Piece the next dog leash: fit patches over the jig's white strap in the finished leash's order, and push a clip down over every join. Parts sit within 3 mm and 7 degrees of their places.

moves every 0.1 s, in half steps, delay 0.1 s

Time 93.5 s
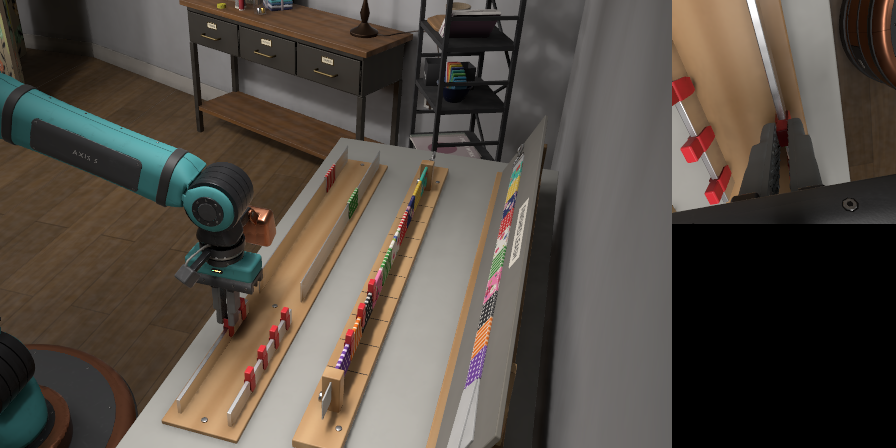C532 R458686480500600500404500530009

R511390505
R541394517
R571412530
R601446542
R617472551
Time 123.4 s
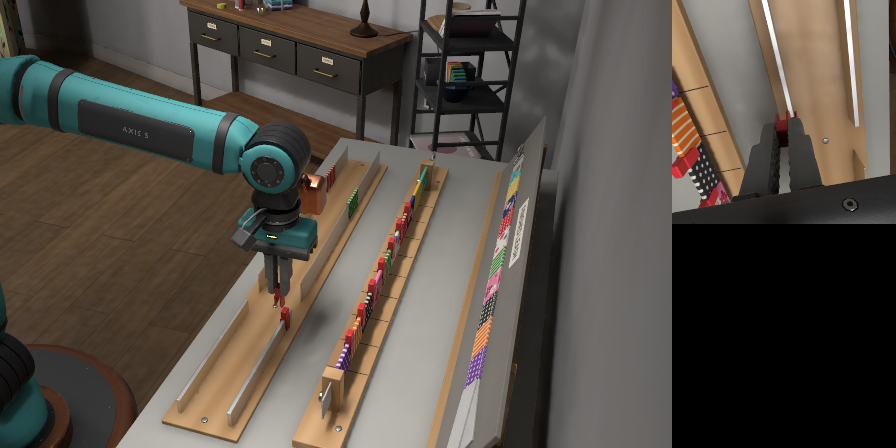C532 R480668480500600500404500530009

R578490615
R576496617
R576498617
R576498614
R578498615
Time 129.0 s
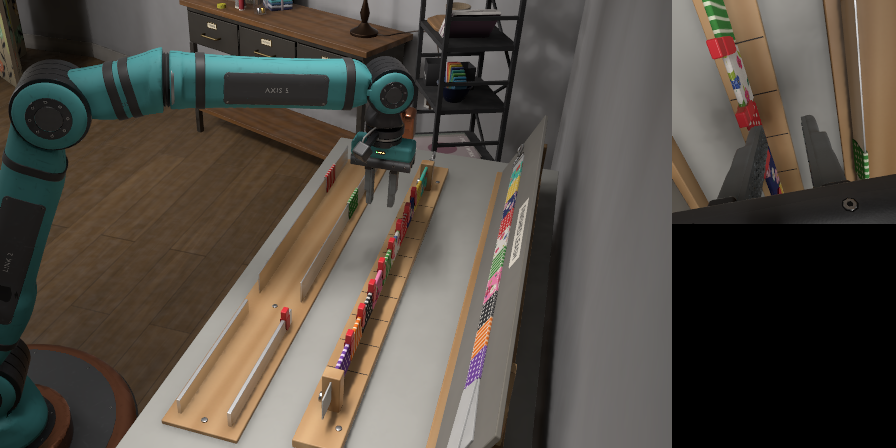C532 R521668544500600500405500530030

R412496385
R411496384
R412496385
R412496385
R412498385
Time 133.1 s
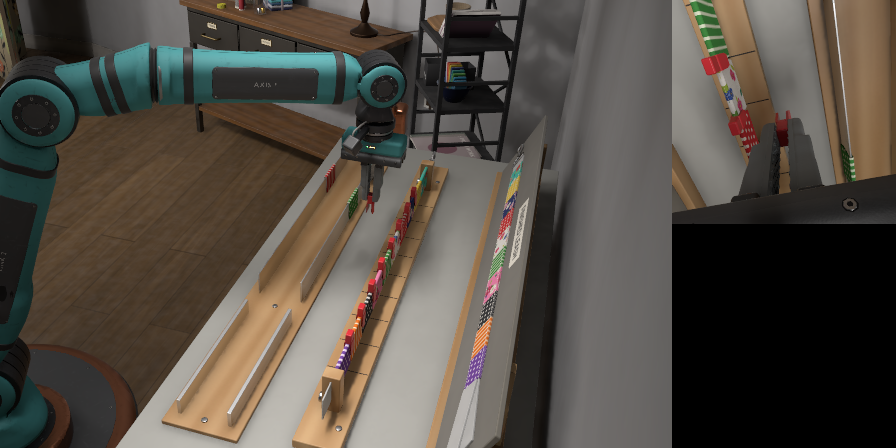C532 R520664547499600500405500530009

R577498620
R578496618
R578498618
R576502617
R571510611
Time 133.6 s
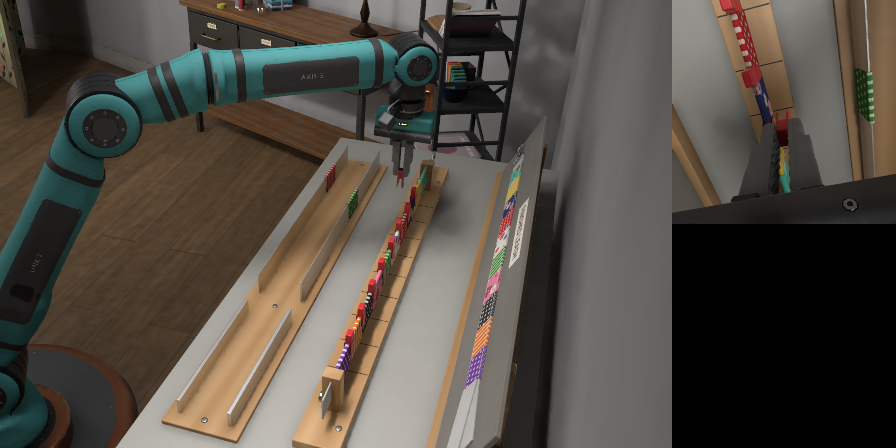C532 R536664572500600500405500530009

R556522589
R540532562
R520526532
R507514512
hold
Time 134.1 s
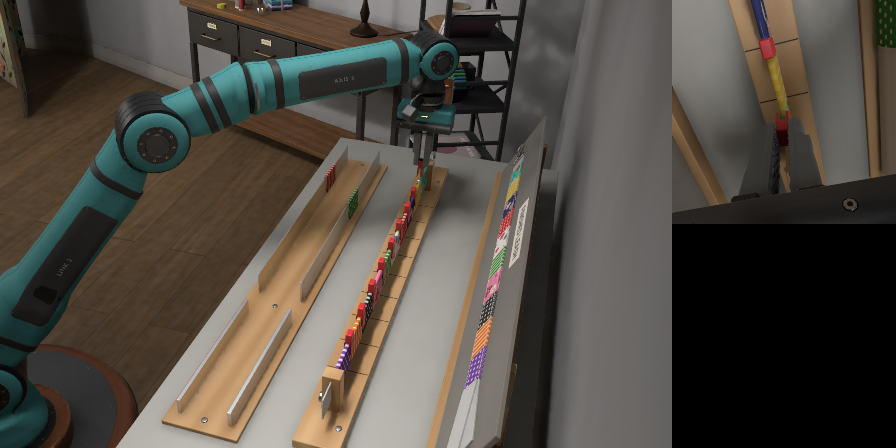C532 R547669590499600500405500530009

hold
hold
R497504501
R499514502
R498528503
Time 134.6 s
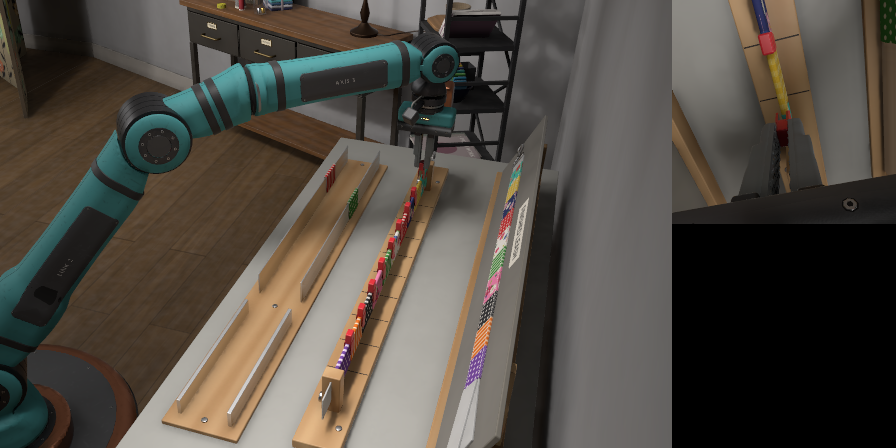C532 R547671590500600500405500530009

R497536501
R496536499
R496528499
R497516501
R497506501
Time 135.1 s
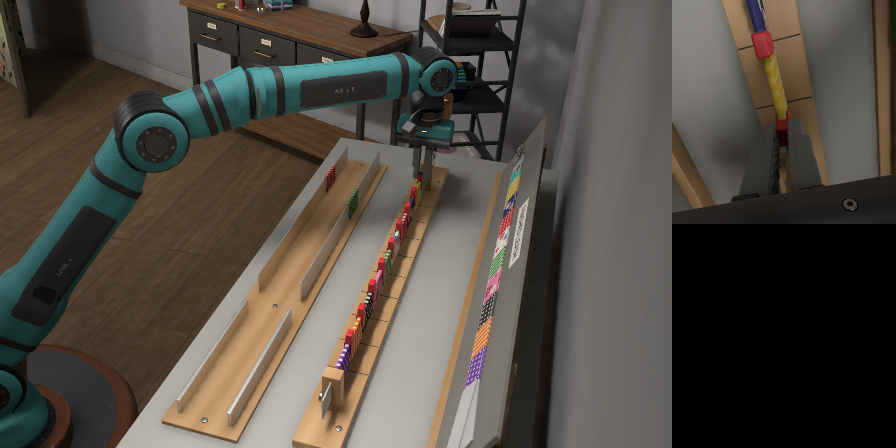C532 R547677590500600500405500530009

hold
hold
R498504499500500500521
hold
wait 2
R497490501
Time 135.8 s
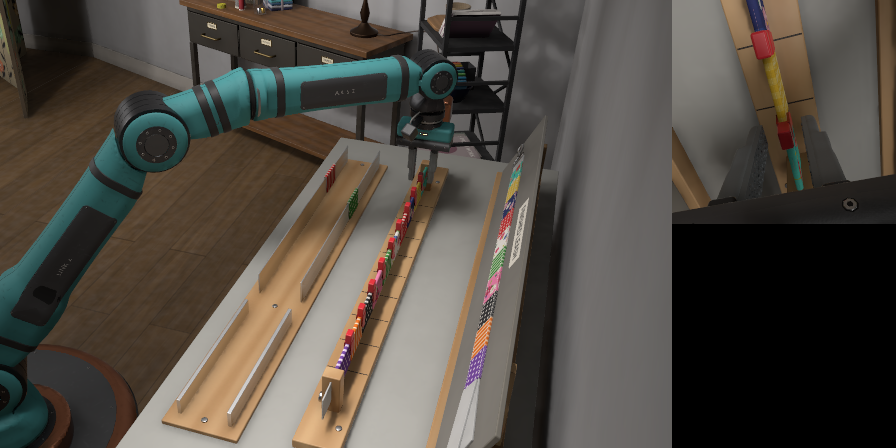C532 R547679590500600500405500530030

R497472501
R494446501500500500540
R480416506500500500540
R458398513500500500540
R427402524500500500540
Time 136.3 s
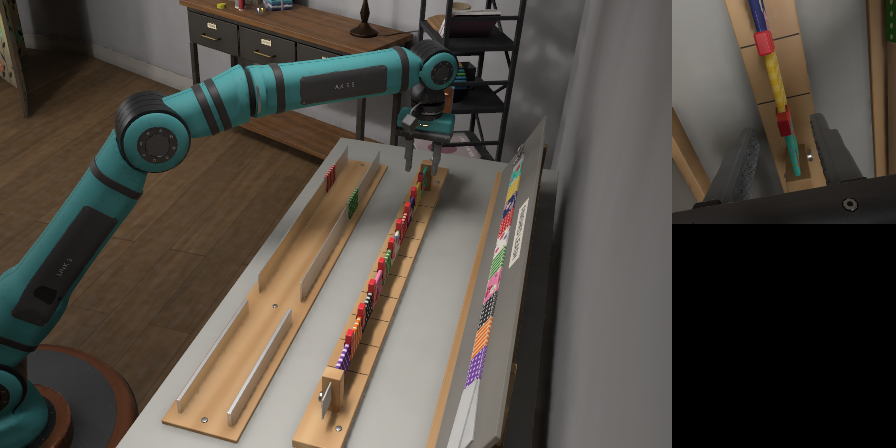C532 R547672591500600500405500530055

R403418532500500500537
R387440538
R385456537
R403472532
R424482525
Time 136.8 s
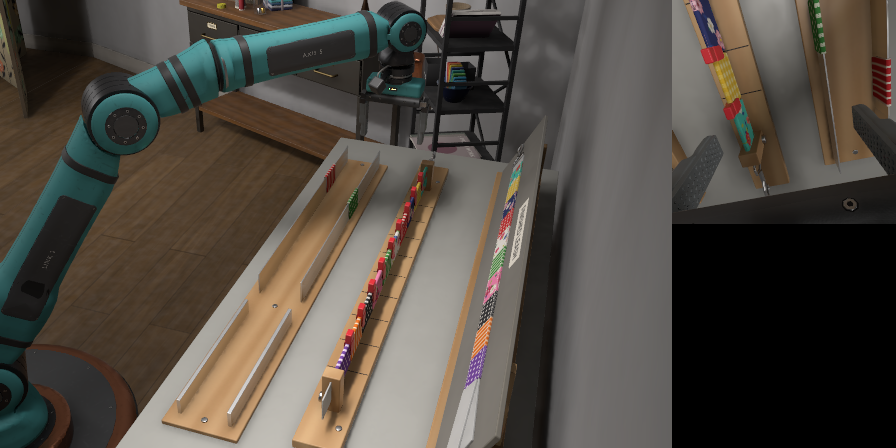C532 R528656596500600500405500530110

R455490514
hold
R492496502
hold
hold
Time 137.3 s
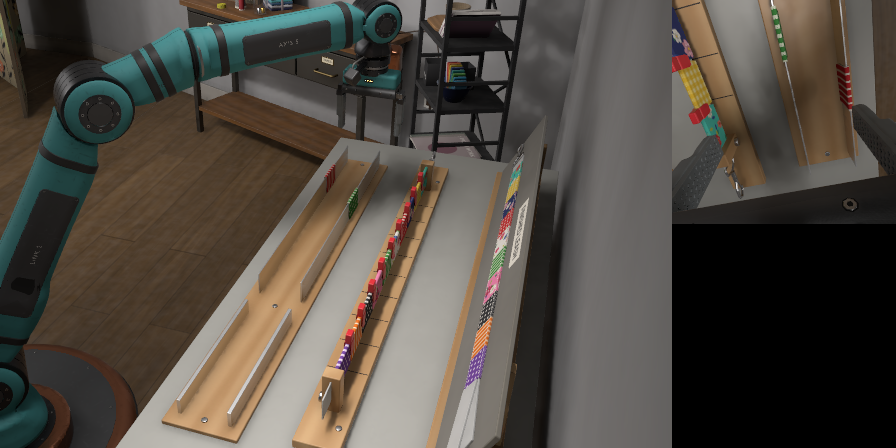C532 R519654599500600500405500530110

hold
hold
hold
hold
hold
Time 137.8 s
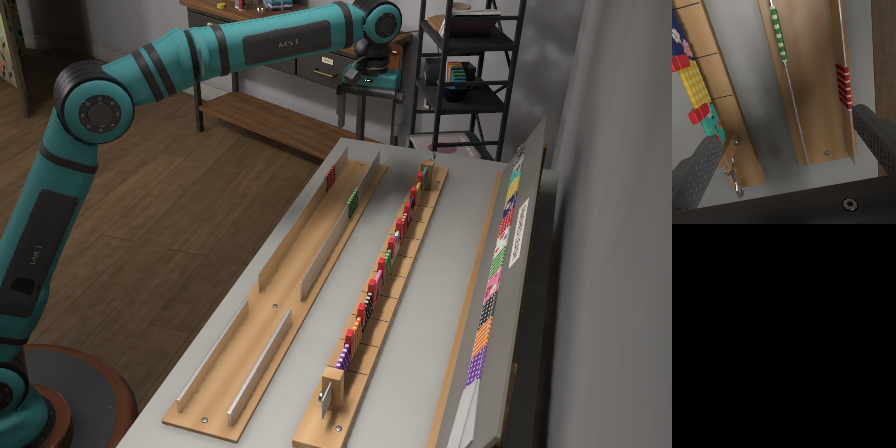C532 R519654599499600500405500530110

hold
hold
hold
hold
hold
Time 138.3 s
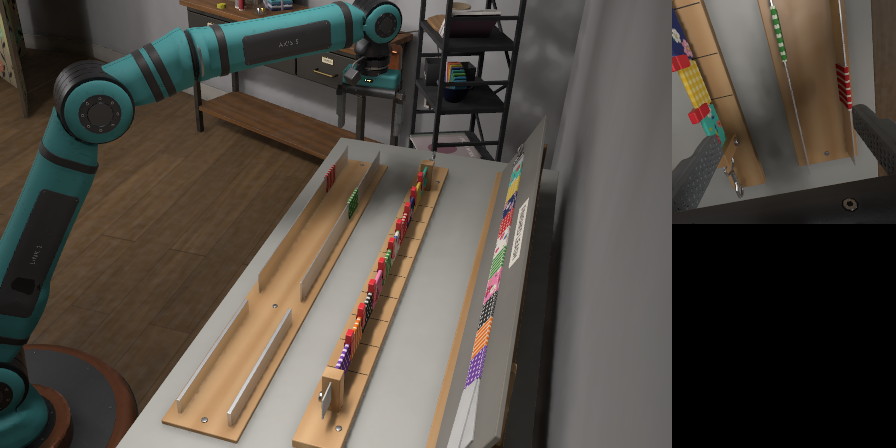C532 R519654599499600500405500530110

done
